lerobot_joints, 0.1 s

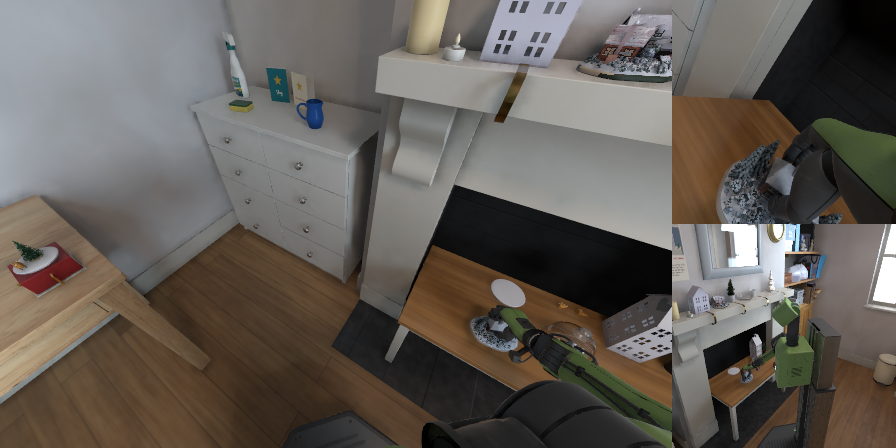R joints -32 55 69 3 67, 303 -588 85, 19 -7 -98, 92 -33 20, 32, tips 16 28 124, 21 76 125, 4 76 125, -13 76 122. Torso joints 562. Base. Head -14 45. Camera 129 -21 850, 69 -17 -70, -25 -97 0
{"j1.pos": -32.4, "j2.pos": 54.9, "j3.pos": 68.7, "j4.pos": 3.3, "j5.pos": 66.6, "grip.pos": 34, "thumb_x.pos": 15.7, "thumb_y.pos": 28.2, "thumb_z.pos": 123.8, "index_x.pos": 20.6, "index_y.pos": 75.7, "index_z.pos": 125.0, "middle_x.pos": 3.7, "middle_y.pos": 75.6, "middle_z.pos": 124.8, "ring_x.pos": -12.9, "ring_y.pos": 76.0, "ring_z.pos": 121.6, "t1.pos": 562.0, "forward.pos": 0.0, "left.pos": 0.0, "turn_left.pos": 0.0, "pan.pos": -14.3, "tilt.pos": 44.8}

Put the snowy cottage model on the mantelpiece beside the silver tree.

{"j1.pos": -31.7, "j2.pos": 54.2, "j3.pos": 67.9, "j4.pos": 3.7, "j5.pos": 65.7, "grip.pos": 18, "thumb_x.pos": 17.1, "thumb_y.pos": 61.2, "thumb_z.pos": 109.8, "index_x.pos": 20.3, "index_y.pos": 55.4, "index_z.pos": 120.1, "middle_x.pos": 4.1, "middle_y.pos": 65.6, "middle_z.pos": 122.0, "ring_x.pos": -11.9, "ring_y.pos": 72.7, "ring_z.pos": 120.8, "t1.pos": 590.2, "forward.pos": 0.3, "left.pos": 0.0, "turn_left.pos": 0.0, "pan.pos": -14.2, "tilt.pos": 44.7}
